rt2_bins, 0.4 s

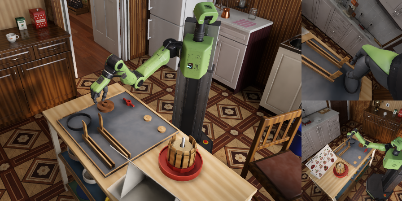R 647 -413 238, -2 -10 -99, 87 -49 3, 15, tips 15 26 124, 15 67 125, 6 43 74, -10 41 66. Base. Camera 1672 153 1093, -78 -21 -59, -29 96 3

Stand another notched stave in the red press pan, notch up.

0 130 127 106 127 128 125 216 128 128 128 128 128 128 128 128 128 128 128 128 128 128 128
